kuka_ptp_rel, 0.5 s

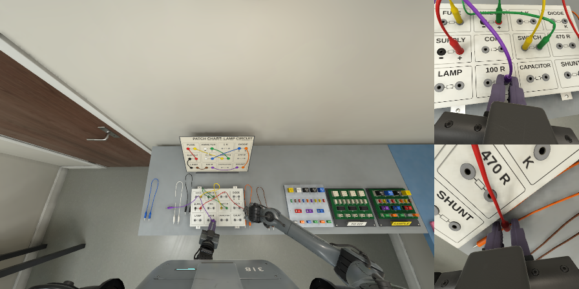R joints -9 37 -56 92 -22 -57 20, 152 -196 33, -2 -4 -100, 88 -48 0, 17. L joints -41 6 -46 80 36 2 2, 94 25 71, 66 -17 -73, -25 -97 0, 10. Torso joints 730. Base. Head 0 69. Camera 216 0 1017, 36 0 -93, 0 -100 0

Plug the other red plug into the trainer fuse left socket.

R: PTP_REL {A1 0.01, A2 -0.03, A3 -0.09, A4 -0.08, A5 0.15, A6 0.08, A7 -0.08}
L: PTP_REL {A1 0.24, A2 -0.28, A3 0.26, A4 -0.76, A5 -0.24, A6 0.29, A7 0.47}
L: GRIP(0.2)
